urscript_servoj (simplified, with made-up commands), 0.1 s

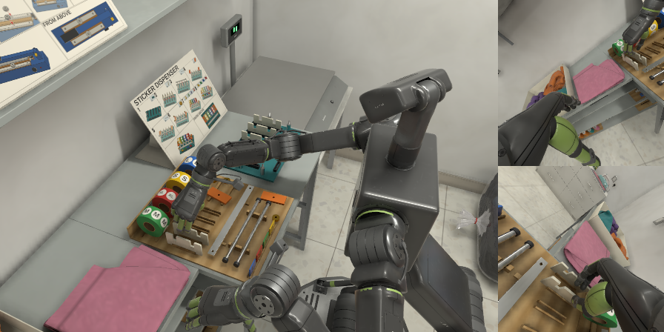R joints 65 -1 -55 70 59 -72 -33, 548 129 862, 25 -2 -97, 10 100 0, 16, tips 15 31 124, 24 63 125, 7 63 125, -10 40 66, -21 39 60. L joints 141 107 -100 125 -91 95 -161, 311 440 1019, -1 0 -100, -100 0 1, 96, tips 15 12 123, 21 -106 124, 4 -106 125, -13 -107 122, -28 -104 102. Torso joints 326. Base. Camera 147 783 1792, 23 -70 -68, -95 -31 0
right: servoj([1.1407, -0.0209, -0.9538, 1.2174, 1.0276, -1.2547, -0.5823])
right: rq_move(212)
right: set_thumb([0.015, 0.031, 0.124])
right: set_index([0.024, 0.063, 0.125])
right: set_middle([0.007, 0.063, 0.125])
right: set_ring([-0.010, 0.040, 0.066])
right: set_little([-0.021, 0.039, 0.060])
left: servoj([2.4524, 1.8593, -1.7382, 2.1893, -1.5872, 1.6667, -2.8067])
left: rq_move(0)
left: set_thumb([0.015, 0.012, 0.123])
left: set_index([0.021, -0.106, 0.124])
left: set_middle([0.004, -0.106, 0.125])
left: set_ring([-0.013, -0.107, 0.122])
left: set_little([-0.028, -0.104, 0.102])
set_torso([0.326])
set_base([0.000, 0.000, 0.0000])

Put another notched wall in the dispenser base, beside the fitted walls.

right: servoj([1.1322, -0.0184, -0.9557, 1.2191, 1.0232, -1.2433, -0.5859])
right: rq_move(213)
right: set_thumb([0.016, 0.031, 0.124])
right: set_index([0.024, 0.062, 0.126])
right: set_middle([0.007, 0.062, 0.125])
right: set_ring([-0.010, 0.041, 0.065])
left: servoj([2.4526, 1.8598, -1.7383, 2.1885, -1.5869, 1.6665, -2.8077])
